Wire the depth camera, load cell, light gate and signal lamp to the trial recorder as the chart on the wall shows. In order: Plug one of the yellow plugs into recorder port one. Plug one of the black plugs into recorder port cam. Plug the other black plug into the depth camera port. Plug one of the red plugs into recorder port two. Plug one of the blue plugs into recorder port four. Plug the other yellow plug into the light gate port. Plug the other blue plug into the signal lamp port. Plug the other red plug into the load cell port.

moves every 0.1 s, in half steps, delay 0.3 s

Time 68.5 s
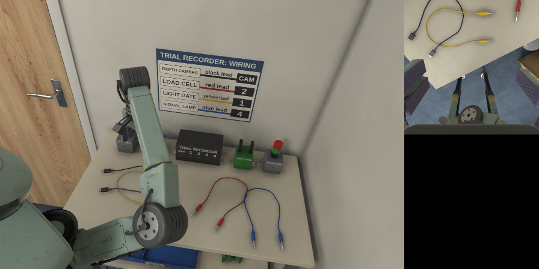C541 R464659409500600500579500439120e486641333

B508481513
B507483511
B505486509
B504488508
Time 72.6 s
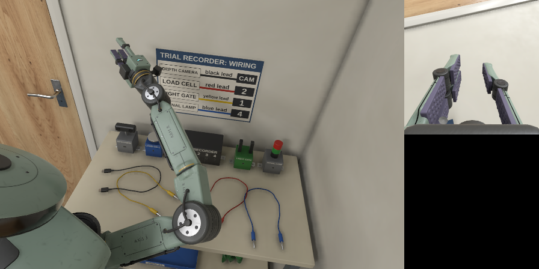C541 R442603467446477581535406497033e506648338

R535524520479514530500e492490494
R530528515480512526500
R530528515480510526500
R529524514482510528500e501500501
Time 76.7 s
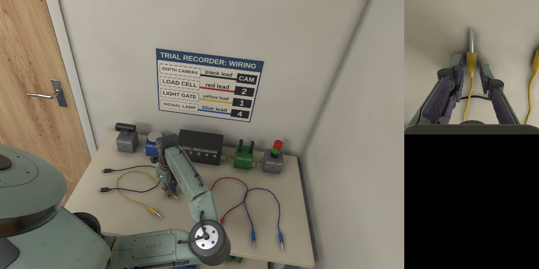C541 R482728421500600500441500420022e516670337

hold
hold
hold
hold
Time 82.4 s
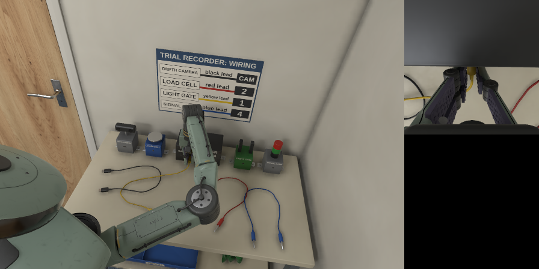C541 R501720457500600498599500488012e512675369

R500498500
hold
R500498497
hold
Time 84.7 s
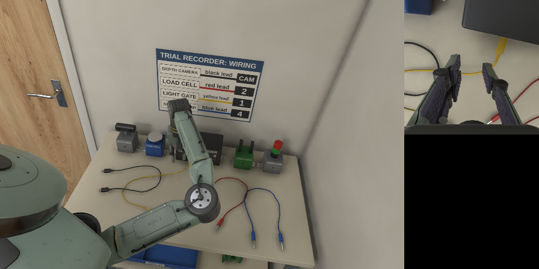C541 R487711451500600501599500514033e512670366

R414500460499426501500e493478501
R413500458499424501500e494490511
R413502458499424501500e495508524
R413502458499426501500e493512531
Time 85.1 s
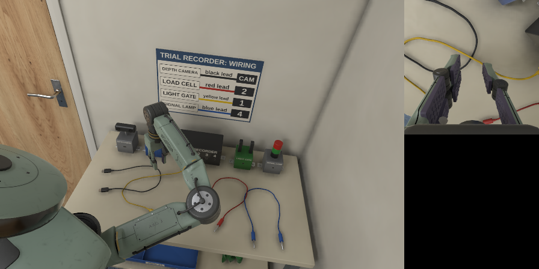C541 R468711442500600501580499560033e512671366

R411502457499428501500
R407502455499432501500
R407506455500436500500
R418518461500448500500e480506546
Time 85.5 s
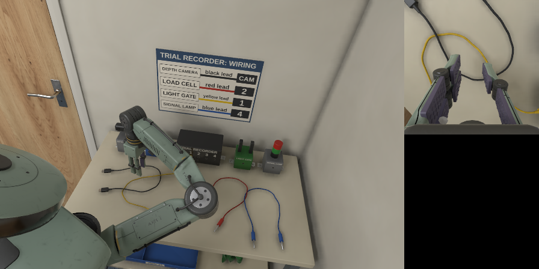C541 R450711434500600500537500593033e511670370

R436528469499464501500
R460534480499480501500
R482530492499492501500
R496518498
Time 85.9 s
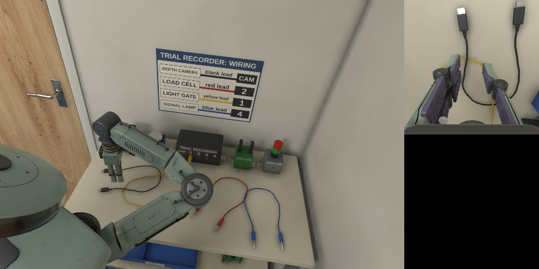C541 R432713425501600501493499600033e507672380

hold
hold
R497502500
R489512500
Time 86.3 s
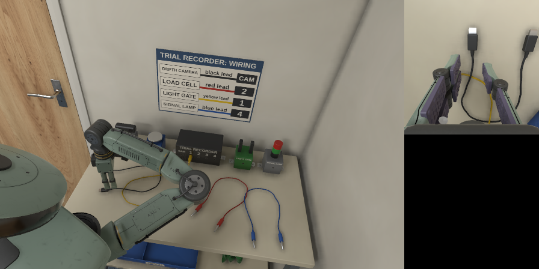C541 R426718422500600500484500599033e506674383

R482524498
R479534498
R479540498501500501493e494510514
R485536498
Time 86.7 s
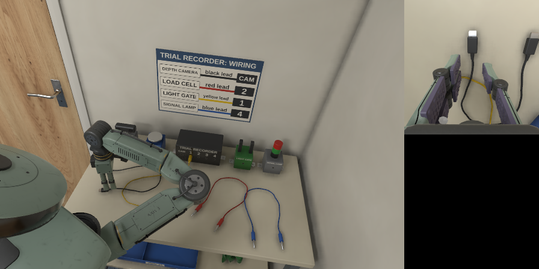C541 R425720422500600500484500599033e505675384

R493528498
hold
R500504500
hold
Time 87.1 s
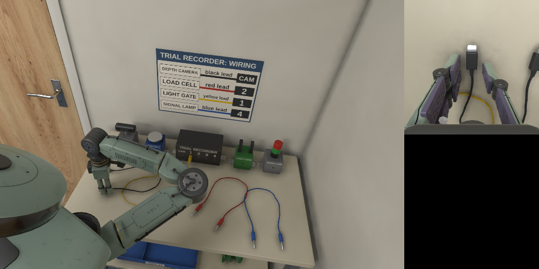C541 R421727422500600500484500599033e504677387

hold
R501500501500500500472
hold
R500500500
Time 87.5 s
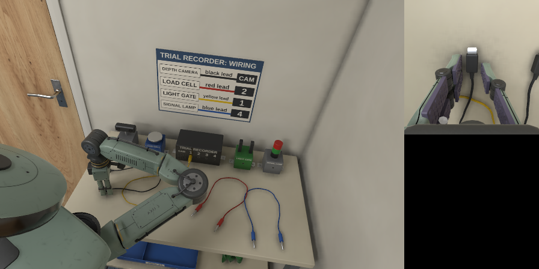C541 R421729421500600500484499599026e504678387

hold
hold
hold
hold
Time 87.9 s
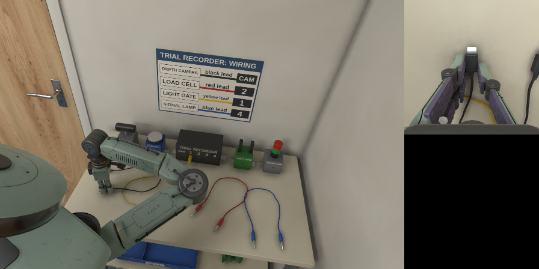C541 R421729422500600500484499599017e504678387

hold
hold
R501476501500504500500
R506450503499510499500
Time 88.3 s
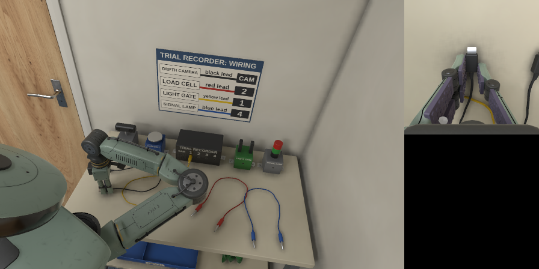C541 R421729422500600500484499599016e504678387

R524426508499526499500e501456477
R545418516500544500500e507450458
R570434528500558500500e519462444
R586460535500564500500e524478440
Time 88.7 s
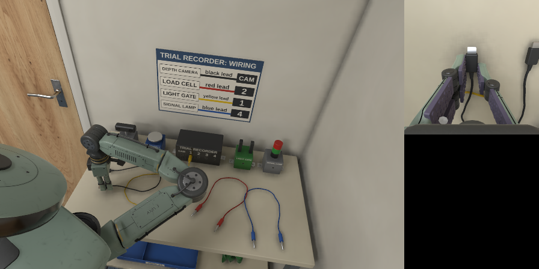C541 R422722422500600500489500599016e504675387

R596484539500570500500e525486439
R593496537500572500500e519488444
R593500537500572500500e515488451
R593500537501574499500e510488458
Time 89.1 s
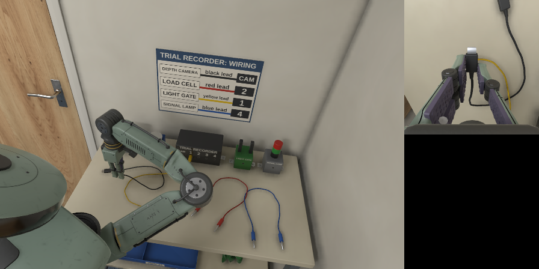C541 R437710428500600500531500595016e507668376

R593500537500574497500e506486465
R590500536499572499500e503486473
R595500538500574500500e501486477
R595502538501570499500e501488483
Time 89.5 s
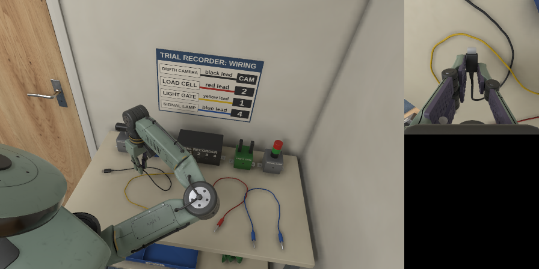C541 R456710435499600500574500567016e511666366

R597508544501568499500e499494493
R591516546501560499500e498502507
R576530547501550499500e499510517
R555540545500538497500e499514525
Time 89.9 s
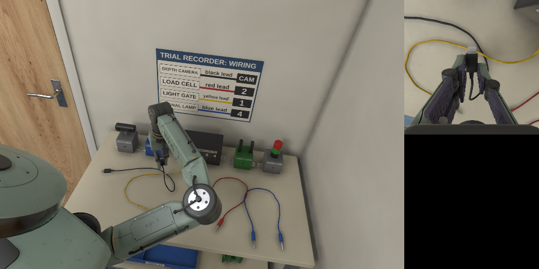C541 R476710443499600500598501522016e511663361

R528540537501520499500e499516525
R510532526501508499500
R501518513
hold
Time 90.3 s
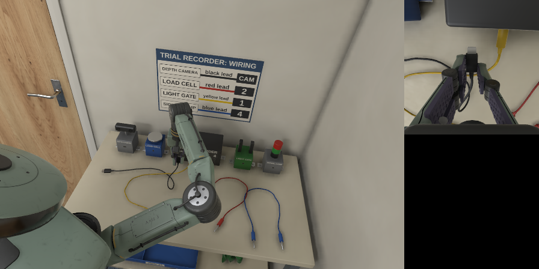C541 R490716452500600499599500488016e511665364

hold
hold
hold
R499502501
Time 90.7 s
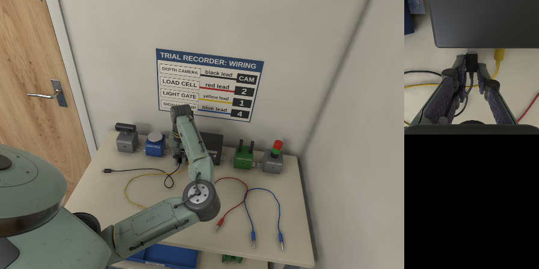C541 R491720455500600500599500487016e511667367

R500500506
R500500508
R500500508500498500500
R500500508
R501500510
R501500510
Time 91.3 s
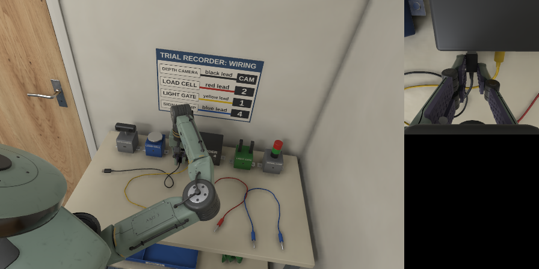C541 R491720455500600500599500487016e511667368

R501500510
R501500510
R501500510
R501500513
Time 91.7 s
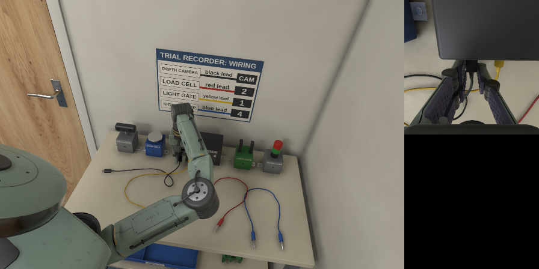C541 R491720457500600500599500488016e510667369

R501500516
R502500517
R502500517
hold
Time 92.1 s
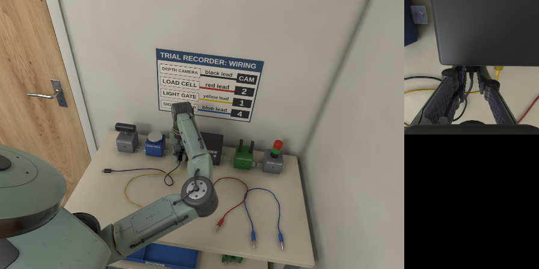C541 R491720459500600499599500488016e510668371

R500500506
R500500500
R499500499
R499500499
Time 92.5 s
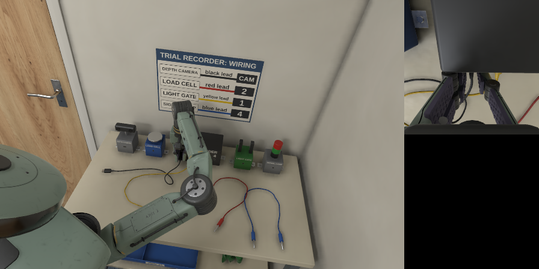C541 R491720460500600498599500488016e509668373

hold
hold
R499500499500500500510
hold
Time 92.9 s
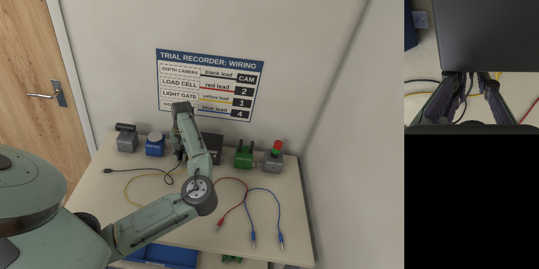C541 R491720460500600500599500488016e509668372

hold
hold
R497492500
R490472498
R469456493500490500507e490474501
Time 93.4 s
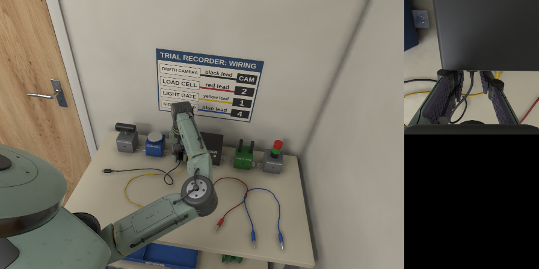C541 R491720460500600500599500488026e510668372

R434458484500468500500e489474502
R407472482500446500500e490484509
R400488480500432500500e492498515
R405496482500426500500e494506520
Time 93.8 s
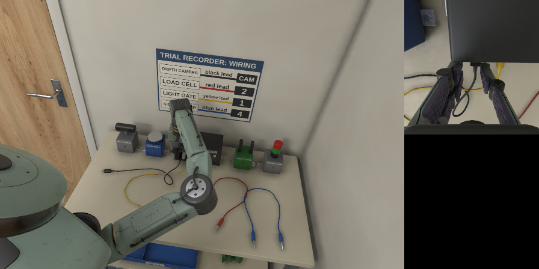C541 R488715459500600500599500490027e509665372

R407500482499422501500e492512527
R413500482499424501500e490512531
R413500482499422501500e489512532
R416500482500422500500
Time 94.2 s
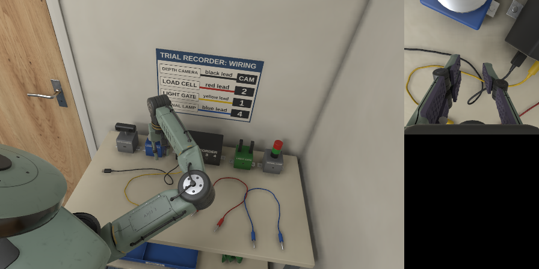C541 R469711455500600501594499534033e507664374

R413500482500420500500
R412502484500424500500e478514544
R406504483499426501500e473508547
R407508482499432501500
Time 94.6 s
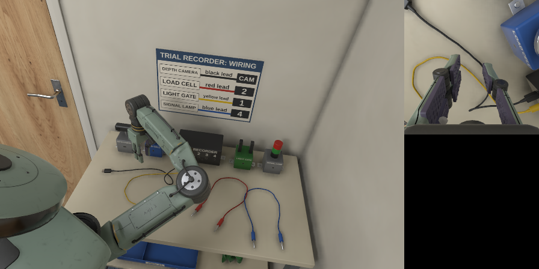C541 R451711452500600500561500579033e505666381

R416518482500444500500
R435528486500460500500
R464534493500478500500
R483530496
